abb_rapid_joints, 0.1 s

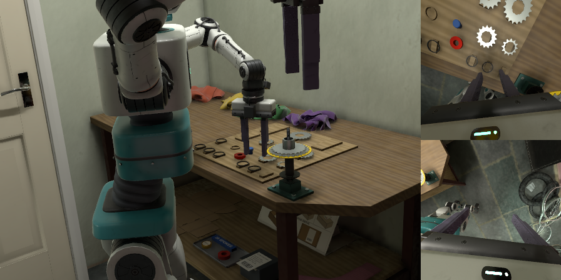R joints 0 123 28 92 -53 112 -162, 333 -425 460, 0 0 -100, 0 -100 0, 128. L joints 97 61 -116 129 81 -73 131, 334 244 81, -1 0 -100, 88 -47 -1, 48. Torso joints 395. Base. Camera 136 -1299 650, 4 95 -32, 99 -6 -8
T_ROB_R: MoveAbsJ [0.3,123.1,27.7,92.5,-52.8,111.6,-161.8], vmax, fine, tool0;
T_ROB_R: g_MoveTo 128.0;
T_ROB_L: MoveAbsJ [97.3,60.6,-116.0,129.3,80.7,-73.0,131.0], vmax, fine, tool0;
T_ROB_L: g_MoveTo 48.2;
Set_torso [395.2];
Set_base [0.0,0.0,0.0];

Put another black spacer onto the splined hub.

T_ROB_L: MoveAbsJ [94.4,62.3,-117.7,129.0,76.5,-70.8,130.4], vmax, fine, tool0;
T_ROB_L: g_MoveTo 47.5;
Set_base [-0.1,0.0,0.0];
